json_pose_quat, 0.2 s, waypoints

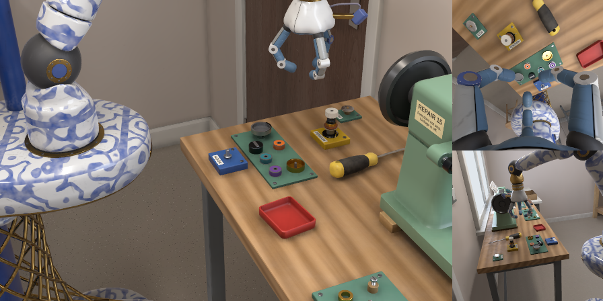R 543 -56 180, 0 0 -100, -72 -70 0, 42, tips 0 -31 133, 24 14 133, -25 14 133. Base. Camera 306 -1210 738, 6 85 -53, 100 -8 -3
{"arm": {"position": [0.543, -0.056, 0.180], "rotation": [0.001, -0.921, 0.389, -0.001], "gripper": 0.042, "thumb": [0.000, -0.031, 0.133], "index": [0.024, 0.014, 0.133], "middle": [-0.025, 0.014, 0.133]}, "base": [0.000, 0.000, 0.000]}

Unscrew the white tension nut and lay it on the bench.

{"arm": {"position": [0.572, -0.041, 0.167], "rotation": [0.001, -0.823, 0.568, -0.001], "gripper": 0.034, "thumb": [0.000, -0.031, 0.132], "index": [0.025, 0.015, 0.133], "middle": [-0.026, 0.015, 0.133]}}
